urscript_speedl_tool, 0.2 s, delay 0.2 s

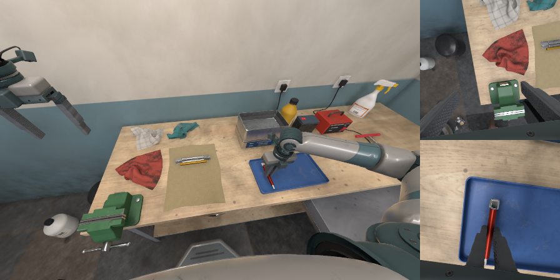R 294 640 344, 0 100 0, 99 0 16, 13. L -473 319 318, 0 100 0, 99 0 14, 128. Base. Head -8 48. Camera 1579, 0 75 67, 100 0 0

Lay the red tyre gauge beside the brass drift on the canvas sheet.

speedl(in_tool([0.013, -0.016, -0.015, 0.00, 0.00, -0.04]), a=5) # right
rq_move(254) # right
speedl(in_tool([0.000, 0.000, 0.000, 0.00, 0.00, 0.00]), a=5) # left
rq_move(0) # left
set_base([0.000, 0.000, 0.00])
set_head([0.00, 0.00])
